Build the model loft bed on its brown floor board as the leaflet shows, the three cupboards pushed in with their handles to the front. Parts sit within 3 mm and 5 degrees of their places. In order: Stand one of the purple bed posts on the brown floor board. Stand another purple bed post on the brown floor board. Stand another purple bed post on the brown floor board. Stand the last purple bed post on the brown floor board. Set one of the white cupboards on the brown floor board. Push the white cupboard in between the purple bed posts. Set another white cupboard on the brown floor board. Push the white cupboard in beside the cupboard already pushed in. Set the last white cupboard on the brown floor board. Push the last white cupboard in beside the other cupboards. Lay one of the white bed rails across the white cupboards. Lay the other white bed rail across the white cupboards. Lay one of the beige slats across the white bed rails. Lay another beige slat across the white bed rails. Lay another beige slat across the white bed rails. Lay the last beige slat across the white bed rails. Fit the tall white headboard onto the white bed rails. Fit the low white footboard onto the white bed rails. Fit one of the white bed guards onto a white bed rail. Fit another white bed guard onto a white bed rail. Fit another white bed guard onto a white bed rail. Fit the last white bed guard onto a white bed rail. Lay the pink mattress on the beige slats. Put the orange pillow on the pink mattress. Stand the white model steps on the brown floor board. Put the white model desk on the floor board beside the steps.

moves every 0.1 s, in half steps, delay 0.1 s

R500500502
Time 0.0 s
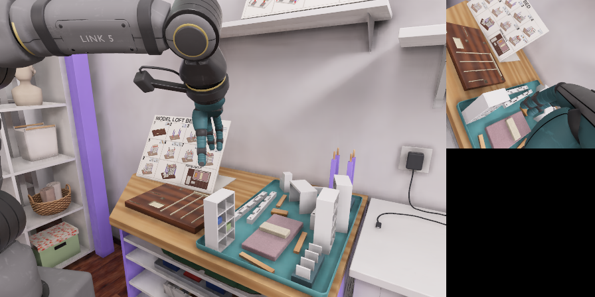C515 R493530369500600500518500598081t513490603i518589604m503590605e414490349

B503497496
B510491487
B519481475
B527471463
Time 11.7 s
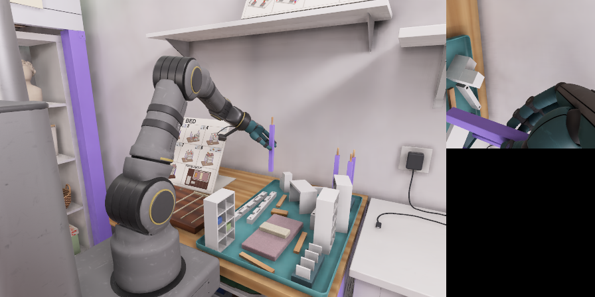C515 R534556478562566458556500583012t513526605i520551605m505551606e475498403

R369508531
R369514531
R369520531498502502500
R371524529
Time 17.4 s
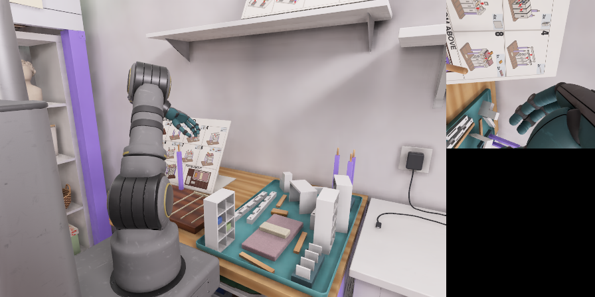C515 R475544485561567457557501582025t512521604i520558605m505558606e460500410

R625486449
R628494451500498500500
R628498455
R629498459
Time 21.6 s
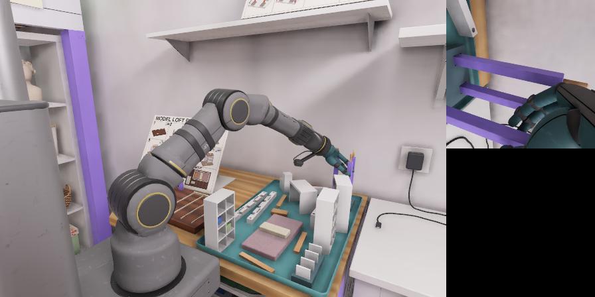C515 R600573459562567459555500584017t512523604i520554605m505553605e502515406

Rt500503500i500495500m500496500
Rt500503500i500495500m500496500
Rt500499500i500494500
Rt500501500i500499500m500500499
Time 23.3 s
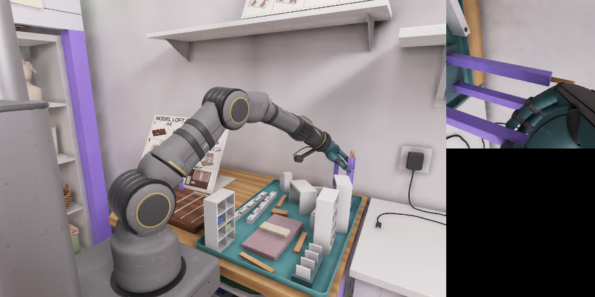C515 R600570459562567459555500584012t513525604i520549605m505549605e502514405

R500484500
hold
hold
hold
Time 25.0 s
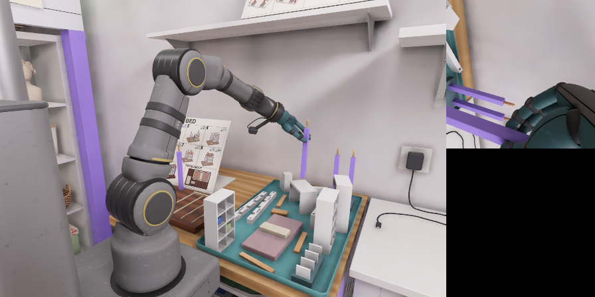C515 R559546462564565458556499583012t513525604i520549605m505549605e475493393

R366522510
R366530512500504498500
R368536511
R370540511
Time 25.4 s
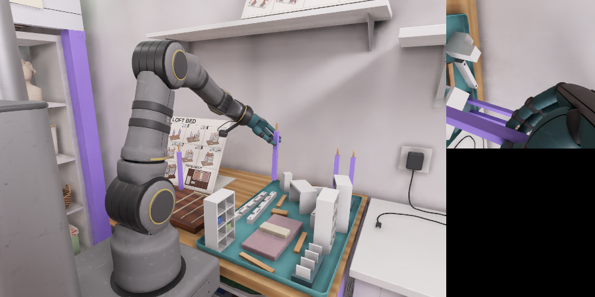C515 R536550464564564458557498582012t513525604i520549605m505549605e469491391

R370542511498502500500
R372544511
R380548511
R398552508e497512531
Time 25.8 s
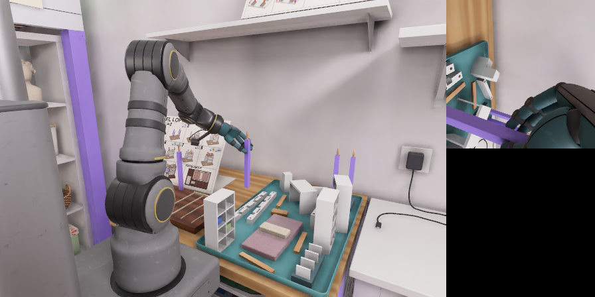C515 R516556465564564457557498582012t513525604i520549605m505549605e466491392

R430554505500502500500
R462552502
R486536500
R496520501
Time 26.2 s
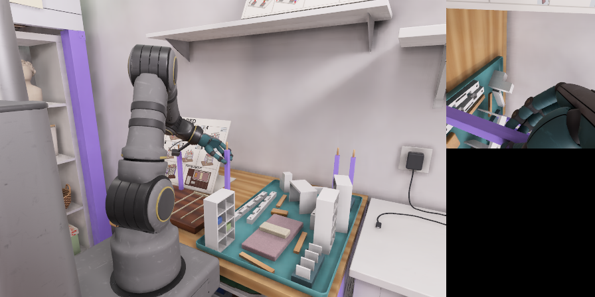C515 R502566466564563456558498581012t513525604i520549605m505549605e466494398

hold
hold
hold
hold
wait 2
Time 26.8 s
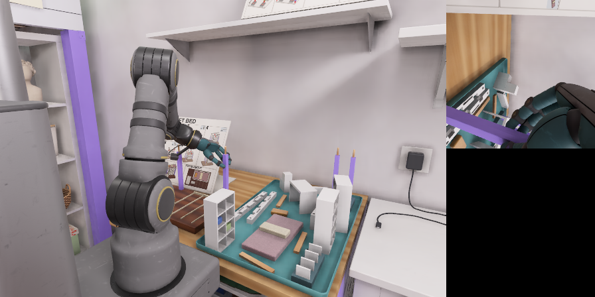C515 R501568466563564456558498581012t513525604i520549605m505549605e466494399

R504500499
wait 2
R504502499
R504506499
R504508499
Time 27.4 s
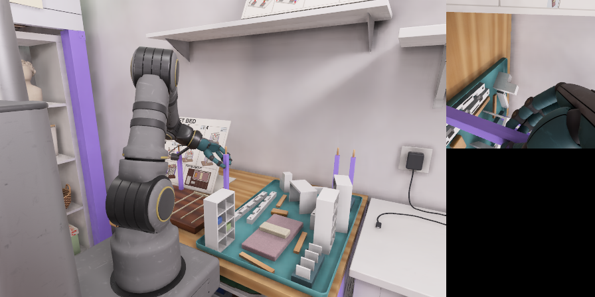C515 R502568466563564456558498581012t513525604i520549605m505549605e466494399

R502508500
R502508500
R500508500
R502506500
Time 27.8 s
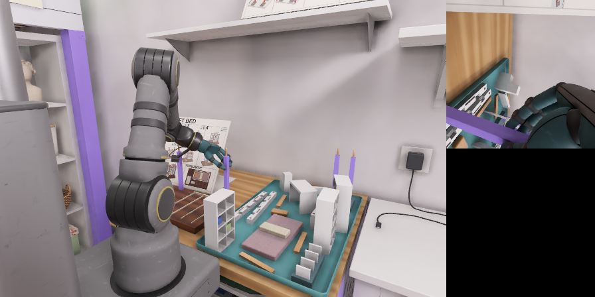C515 R502570466563564456558498581012t513525604i520549605m505549605e466494399

hold
hold
hold
R502506500500500498500
R500510500
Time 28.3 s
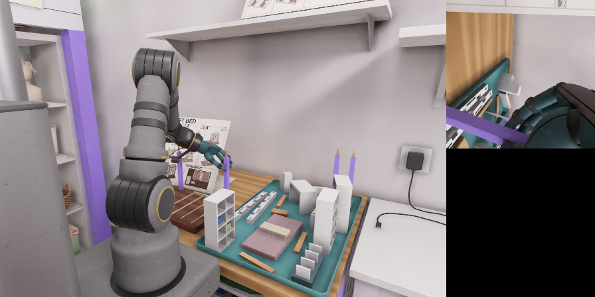C515 R502570466564564456558498581012t513525604i520549605m505549605e467495400

R500516500
R502516500500502498500t501502500
Rt500501500i500499500
Rt500499500i500501500m500501500
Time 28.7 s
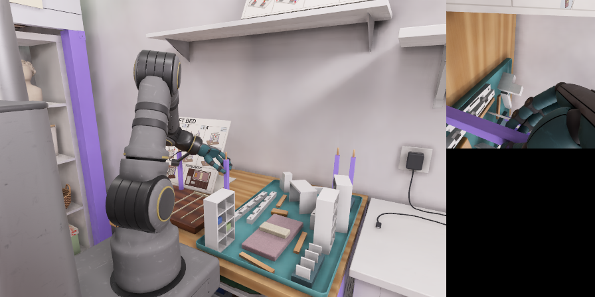C515 R502573466564563456559498581012t513525604i521549605m505549605e467495401

Rt500499500i500502500m500502500
Rt500498500i500503500m500503500
Rt500497500i500503500m500503500
Rt500496500i500507500m500507500
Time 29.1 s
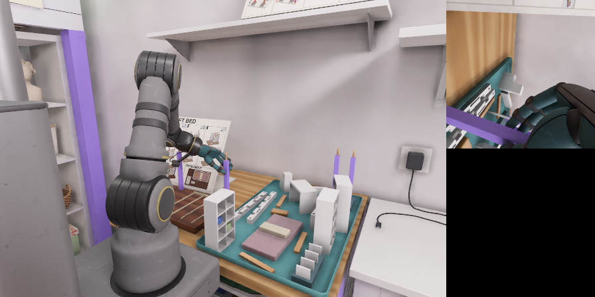C515 R502573466564562455559497581017t512523605i521552605m505552605e467496402

Rt500498500
Rm500504500
hold
hold
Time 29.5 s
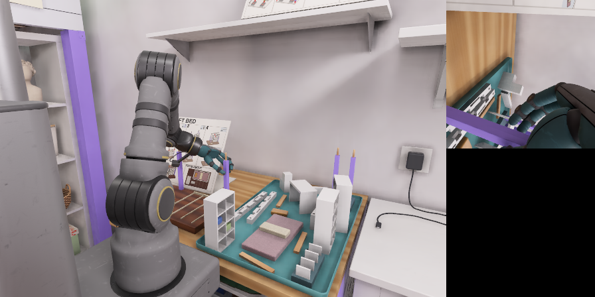C515 R502573466564562455559497581025t512521605i521558605m505558605e467496402

hold
R487486508
R476468516
R480438515
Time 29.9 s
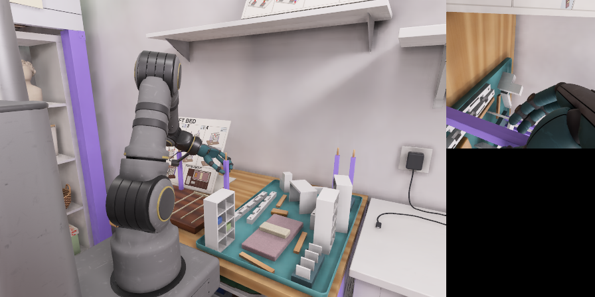C515 R500571467564562455559497581025t512521605i521558605m505558605e466496402

R497412505500498502500
R523394490
R547392480
R575406478
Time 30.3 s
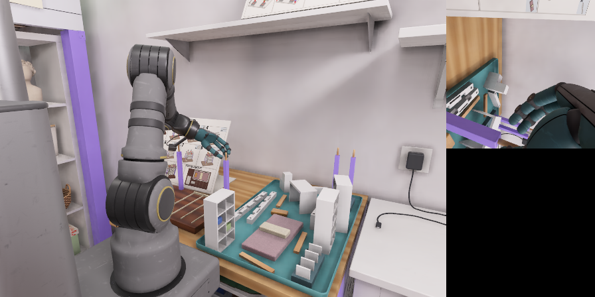C515 R501557467564563456558498581025t512521605i521558605m505558605e465493396

R598426480500498502500
R617454487
R627476494
R632490503500498502500
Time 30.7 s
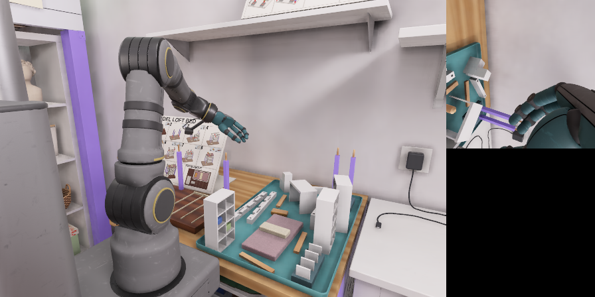C515 R520545465564564457557498582025t512521605i521558605m505558605e466490388

R633496509
R634500515
R633502519502498502500
R630504526
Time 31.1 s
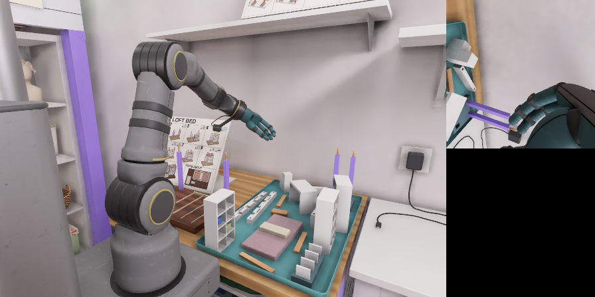C515 R542545467563565457557499582025t512521605i521558605m505558605e472493393

R628506530502498502500
R625518534
R621532537500496502500
R614554538
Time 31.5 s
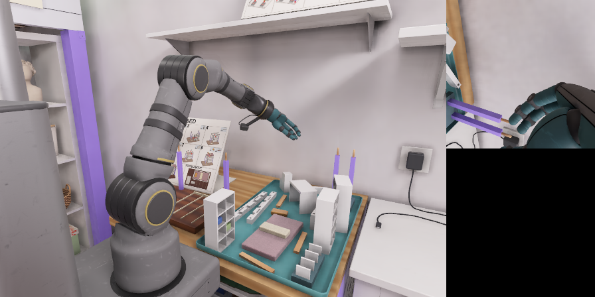C515 R563547472562566458557500582025t512521605i521558605m505558605e483500402

R603570538
R591588538502498500500
R581598538
R572602533502498500500
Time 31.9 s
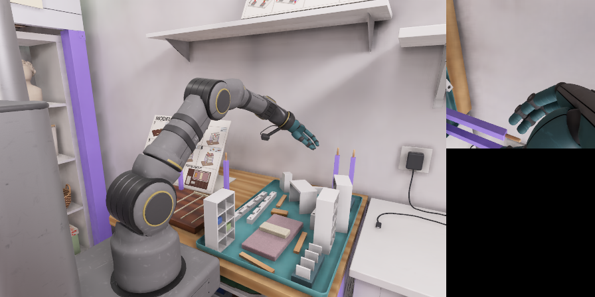C515 R580560479562566458556500583025t512521605i521558605m505558605e494513412

R567598526
R558584509
R548568496500498500500
R531542491
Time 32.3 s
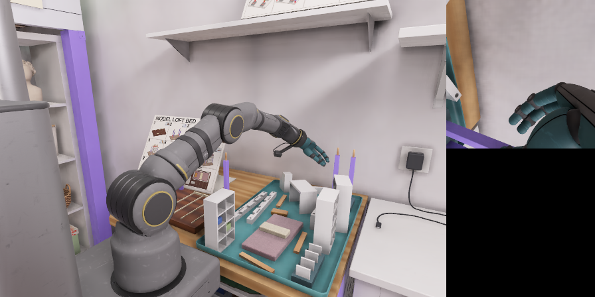C515 R590575481562566459555500583025t512521605i521558605m505558605e501527417

hold
hold
hold
hold
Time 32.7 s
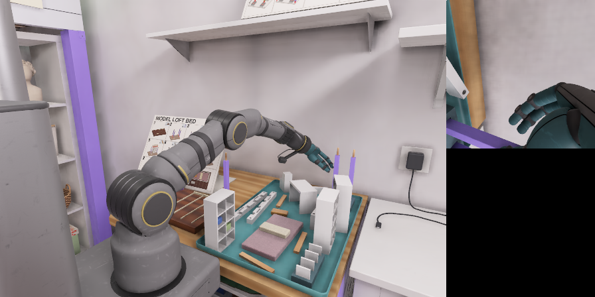C515 R592578480562566459555500584025t512521605i521558605m505558605e502529417

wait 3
R498500500
hold
hold
R500498500
hold
hold
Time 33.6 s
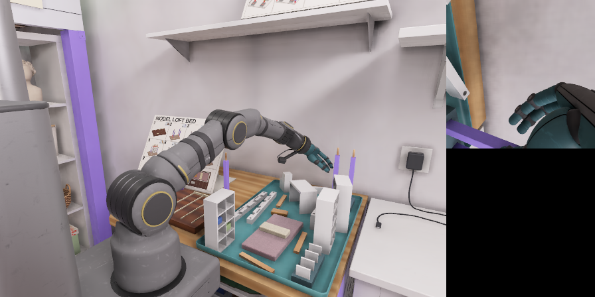C515 R592578481562566459555500584025t512521605i521558605m505558605e502529417

hold
R511512492
R522522484
R531532479500500502500
R531530479
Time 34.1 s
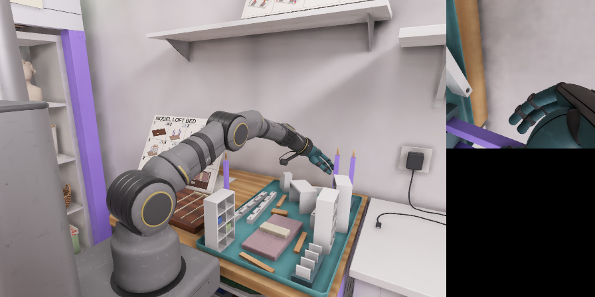C515 R595581479562567459555500584025t512521605i521558605m505558605e503530416

R520522487
R511510492
hold
Rt500504500i499497500m500497500
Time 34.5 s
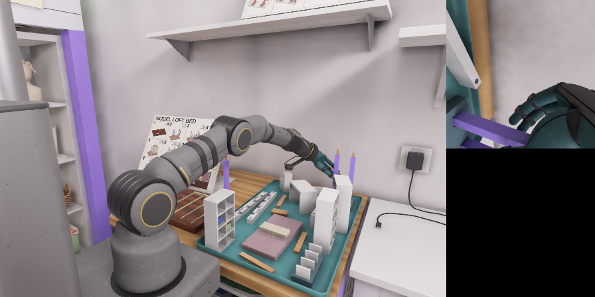C515 R597583477562567459555500584025t512521605i521558605m505558605e505532416

Rt500506500i499495500m500495500
Rt500506500i500495500m500495500
Rt500505500i500494500m500495500
Rt500505500i500494500m500495500
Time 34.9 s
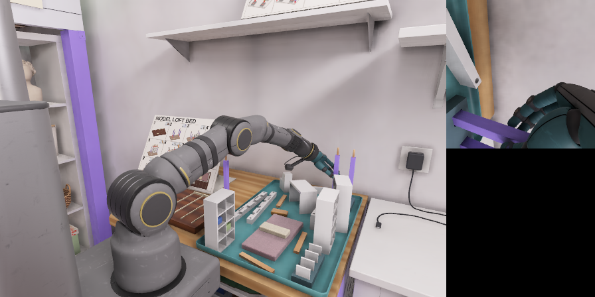C515 R597583477562567459555500584013t513527605i520552606m505553605e505532416

Rt500503500i500494500m500495500
Rt500502499i500499499m500499499
Rm500500499
hold
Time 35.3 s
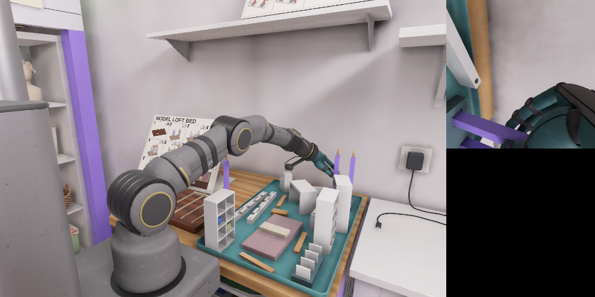C515 R597583477562567459555500584012t512526605i520550606m506551605e505532416

hold
hold
hold
R500496500
R500494500
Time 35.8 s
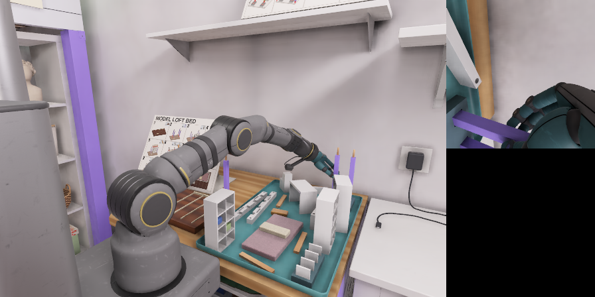C515 R597583477562567459555500584012t512527604i520551605m506551605e505532416

R500492500
R500488498
R500482498
R500478500
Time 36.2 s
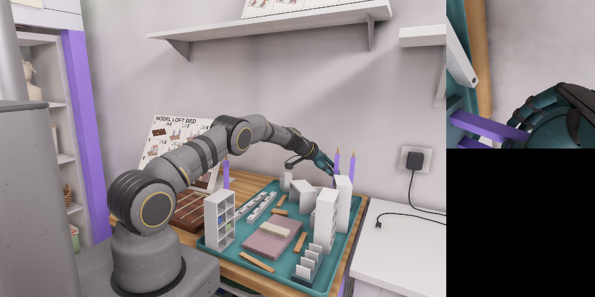C515 R597582477562567459555500584012t512527604i520551605m506551605e505532416

R500476500
R502478500
R502478498
hold
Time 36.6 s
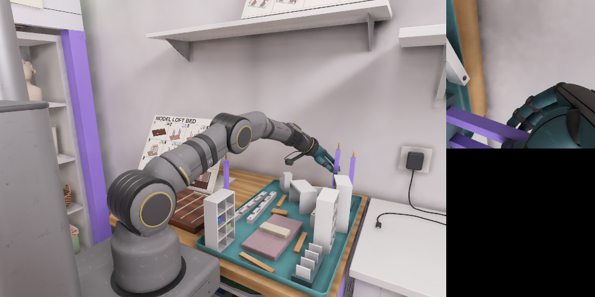C515 R597578477562567459555500584012t512527604i520551605m506551605e505531415

hold
R500496500
R500498500
hold
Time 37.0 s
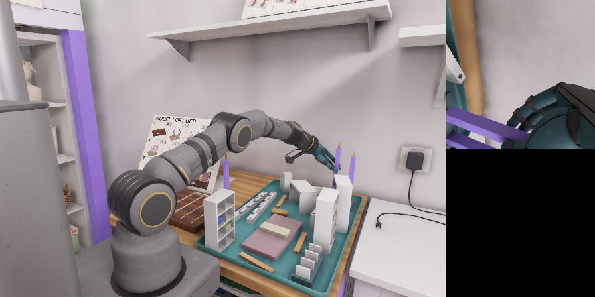C515 R597577477562567459555500584012t512527604i520551605m506551605e504530415

hold
R486476500e494478491
R467452499e483450484
R441426499e466422479
R419416499e451410475
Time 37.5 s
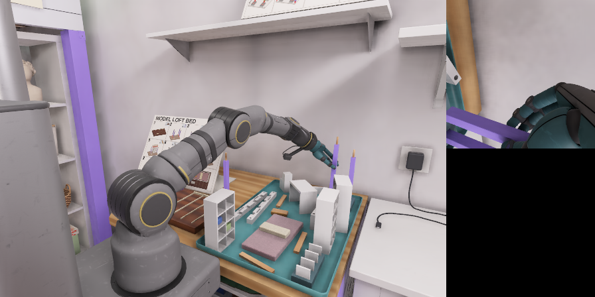C515 R593571477562567459555500584012t512527604i520551605m506551605e502523413

R401420500500502500500e441410473
R386432498
R376450498
R370466499500502500500
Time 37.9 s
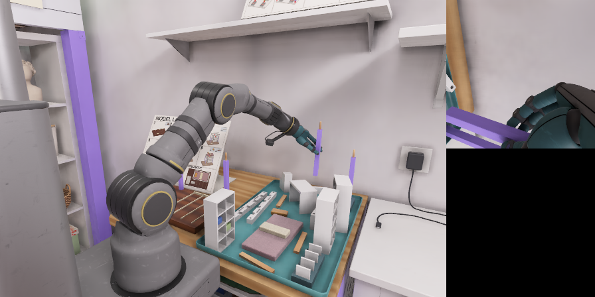C515 R575559477562567459555500584012t512527604i520551605m506551605e491508408

R366482499
R364492500
R364498498498502500500
R364500498
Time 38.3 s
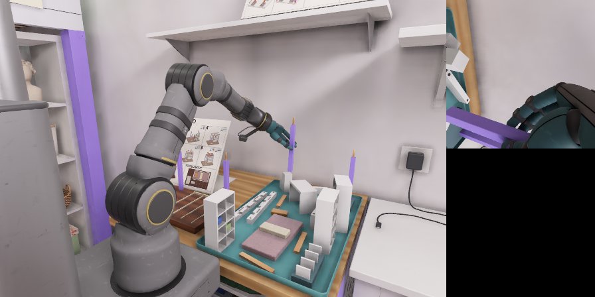C515 R552556477563567459555499583012t512527604i520551605m506551605e480500404

R364502500498504500500
R362500500
R364500500
R364500500500502500500
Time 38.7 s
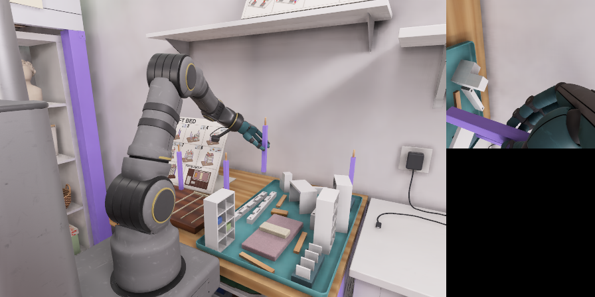C515 R529556476562566458556499583012t512527604i520551605m506551605e472496401

R364502500
R362502500
R364500500498502500500
R364500500
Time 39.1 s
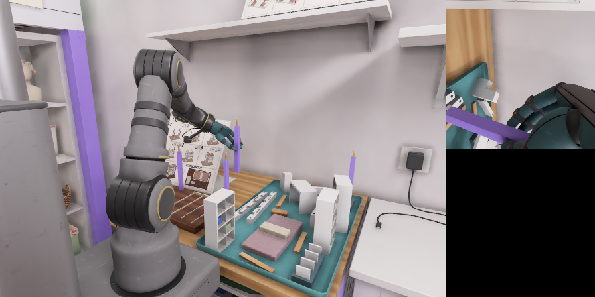C515 R505556476562566458557499582012t512527604i520551605m506551605e466495400

R366500499498504500500
R366500499
R366502499
R366502499500502500500
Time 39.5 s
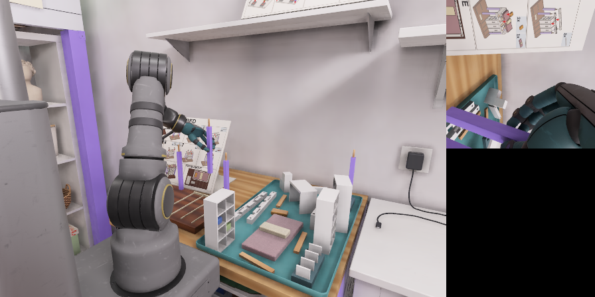C515 R482556476562566457558499582012t512527604i520551605m506551605e461496404

R366510499e470526537
R370520499500502500500
R376538498
R386556498
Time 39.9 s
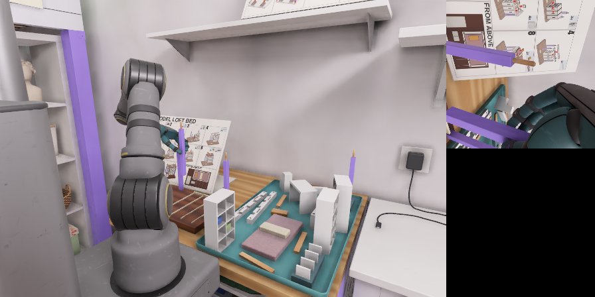C515 R462559476562566457558499581012t512527604i520551605m506551605e457499408

R407574499
R431582499
R459576499
R480564499
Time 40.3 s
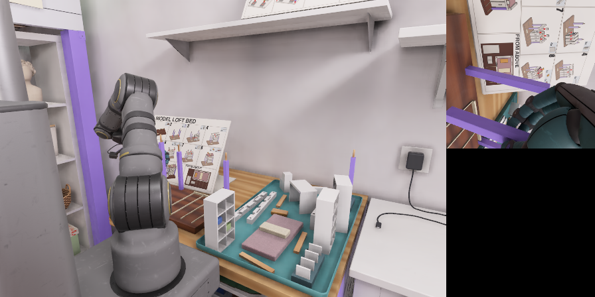C515 R445573476562565456559499581012t512527604i520551605m506551605e448509418

R494540499
hold
hold
R502500500
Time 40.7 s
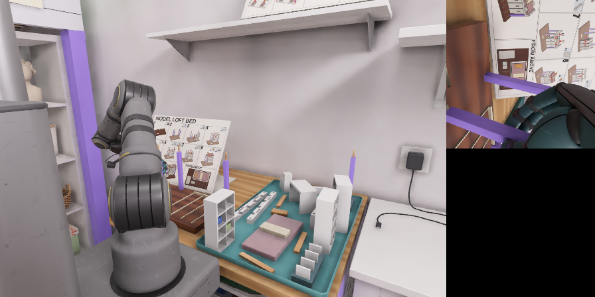C515 R444578476562566456559499581012t512527604i520551605m506551605e447511420

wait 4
R504498499
hold
hold
hold
R502504500500500498500
R504508499
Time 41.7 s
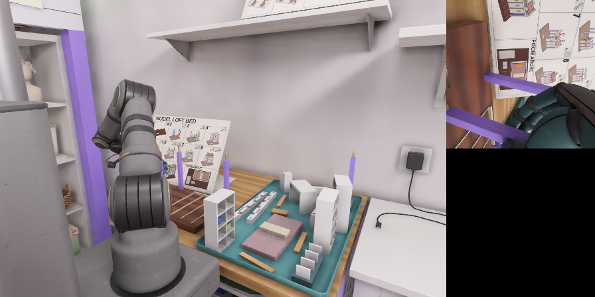C515 R445578476562566456559499581012t512527604i520551605m506551605e447511420

R504508499
R504508499
R502508500
R502508500
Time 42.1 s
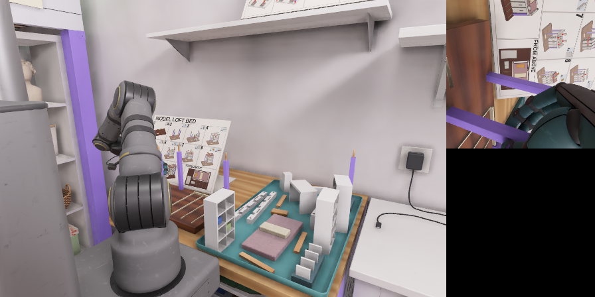C515 R445579476562565456559499581012t512527604i520551605m506551605e447512420

R502506500
hold
hold
hold
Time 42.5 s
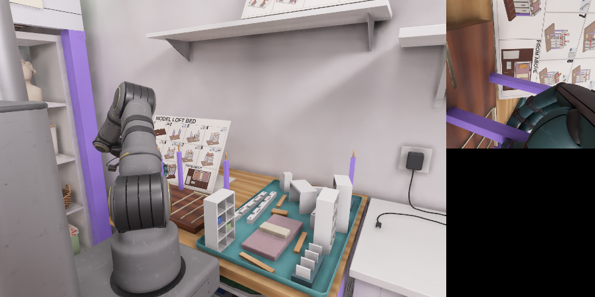C515 R445580476562565456559499581012t512527604i520551605m506551605e447512421

R502504500
R502510500
R500514500
R500516500t501501500
hold
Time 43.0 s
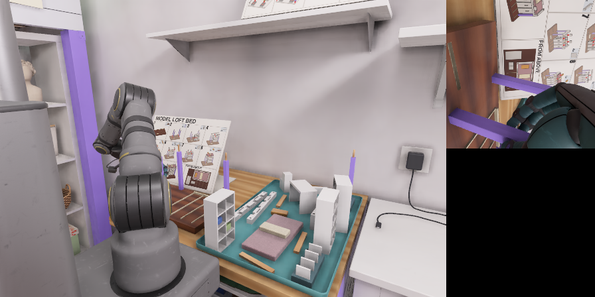C515 R445582476562565456559498581012t512527604i520551605m506551605e446513421

Rt500499500i500501500m500501500
Rt500499500i500502500m500502500
Rt500498500i500503500m500503500
Rt500497500i500503500m500503500
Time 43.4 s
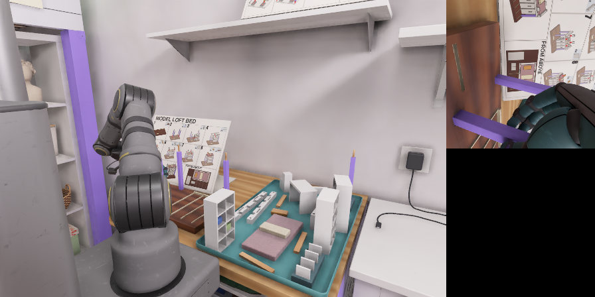C515 R445583476562565456559499581014t513526605i520552605m506553605e446513421

Rt500496500i500505500m500505500
hold
hold
Rt500499500
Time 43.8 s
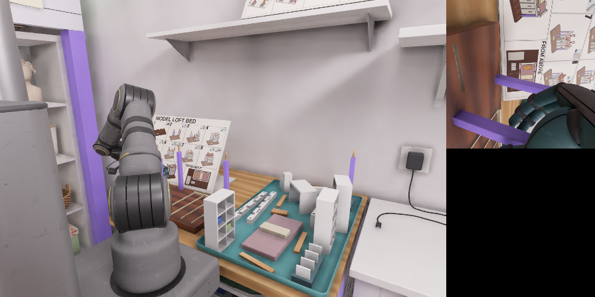C515 R445583476562565456559499581024t512522605i520558605m506558605e446513421

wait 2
R489484508
R475464518t500499500
R469432521
R475406518
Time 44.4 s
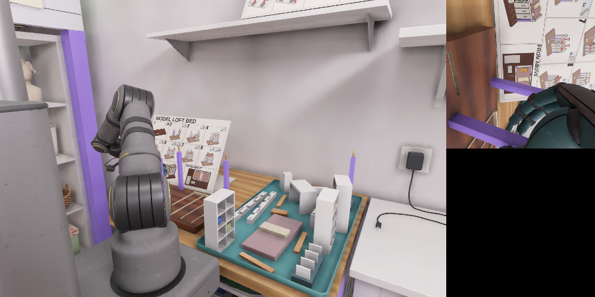C515 R441578478562565456559499581024t512521605i520558605m506558605e445514422

R489384510
R509374505500500498500
R540382500e528460471
R573400498497498496500
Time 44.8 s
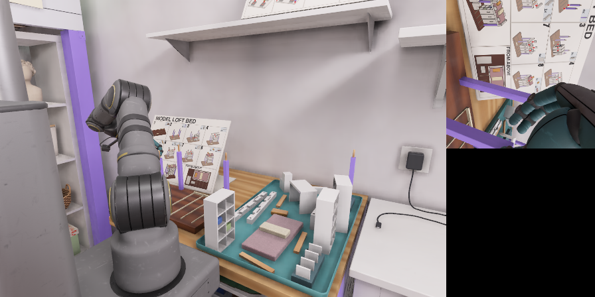C515 R440561480562565456559498581025t512521605i520558605m506558605e444511419

R605430497
R623458498497500496500
R633480497497500496500
R637492498497500496500
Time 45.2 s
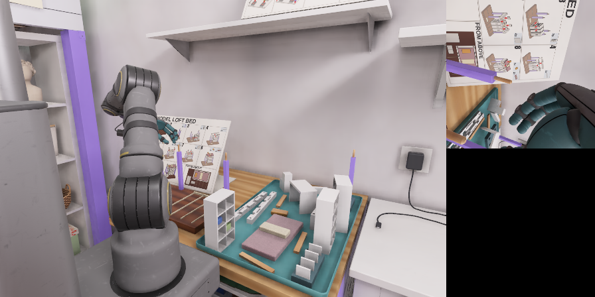C515 R460549480564563456558499581025t512521605i520558605m506558605e454501411

R637496498497500496500
R639498496497500496500
R639500496497500496500
R639500496497498496500
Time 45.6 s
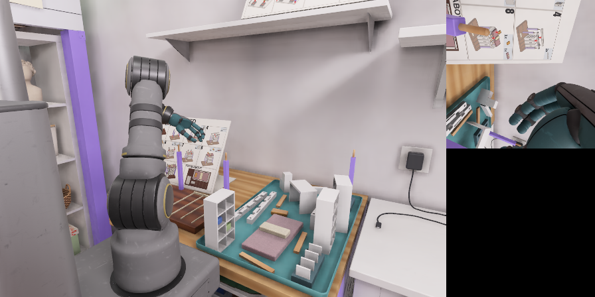C515 R484549479565561455558499581025t512521605i520558605m506558605e461497405

R637500498497498496500
R637500496497498496500
R637500496497500496500
R637498494497500496500
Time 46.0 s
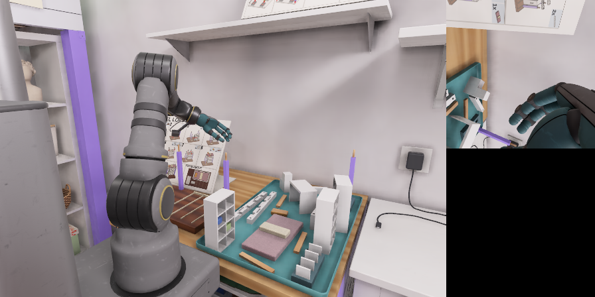C515 R507549479567558454558499582025t512521605i520558605m506558605e466496403

R637500494497500496500
R639498494497498496500
R639500494497498496500
R636500492497498496500
